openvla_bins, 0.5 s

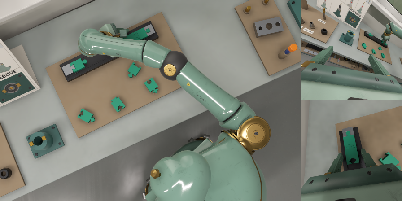R -79 -231 1346, 57 -20 80, 45 89 -10, 56. L -305 349 1102, -27 -72 64, 83 -51 -23, 110. Base. Camera 1363, -1 -12 -99

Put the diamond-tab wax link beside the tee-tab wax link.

131 159 105 106 89 96 130 128 128 128 128 128 128 255 128 128 128
